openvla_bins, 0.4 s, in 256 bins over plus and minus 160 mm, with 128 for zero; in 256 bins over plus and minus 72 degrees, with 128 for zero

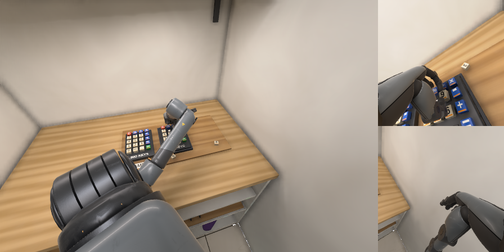R 340 60 232, 0 74 67, 77 -43 48, 96, tips 17 -13 122, 29 106 123, 6 107 125, -18 107 121. L -86 5 816, 0 75 66, 44 59 -67, 7, tips 17 -29 108, 25 -60 110, 6 -45 63, -14 -43 57. Base. Head 50 42. Camera 607, 0 -75 -67

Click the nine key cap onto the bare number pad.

128 128 128 128 128 128 255 128 128 128 128 128 128 128 128 128 128 128 128 127 135 134 127 128 125 20 127 139 133 129 117 134 128 128 128 128 128 128 128 128 128 128 128
